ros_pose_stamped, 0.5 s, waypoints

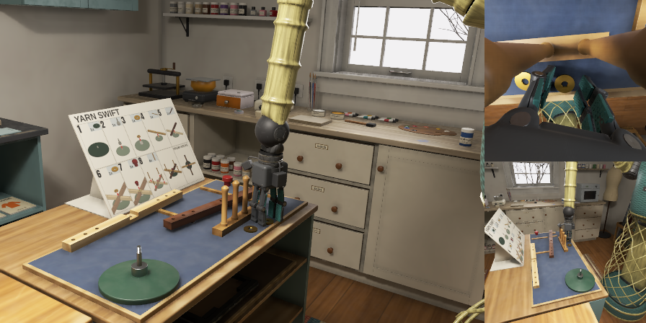R 610 -286 32, 0 0 -100, -61 -80 0, 47. Base. Camera 376 867 525, 25 -93 -28, -96 -27 4
pose: {position: {x: 0.6099, y: -0.2861, z: 0.0323}, orientation: {x: -0.948, y: 0.319, z: 0.001, w: 0.000}}
gripper: {position: 0.0466}
base: {forward: 0.0000, left: 0.0000, turn_left: 0.000}

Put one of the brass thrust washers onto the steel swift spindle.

pose: {position: {x: 0.6092, y: -0.2862, z: 0.0303}, orientation: {x: -0.948, y: 0.319, z: 0.000, w: 0.001}}
gripper: {position: 0.0245}
